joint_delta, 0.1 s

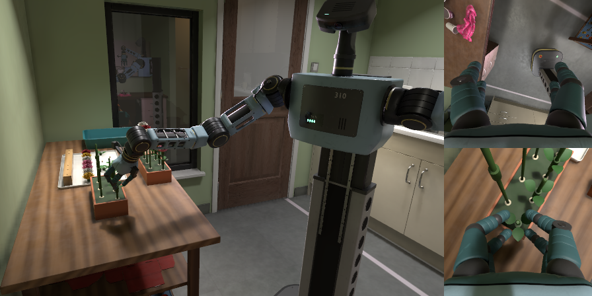R joints 40 33 -14 60 1 -87 163, 566 -550 131, 10 -57 -82, -98 -18 0, 23, tips 19 -20 131, 19 19 131, -19 19 131, -19 -19 131. L joints 126 79 -99 94 -81 116 -73, 406 450 418, 0 0 -100, 0 -100 0, 112, tips 19 66 131, 19 -66 131, -19 -66 131, -19 66 131. Torso joints 751. Base. Camera 1041 420 578, -69 -66 -29, -70 72 3

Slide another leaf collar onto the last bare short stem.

R500500500500500500500504t500498500i500503500m500503500r500497500 B500500500
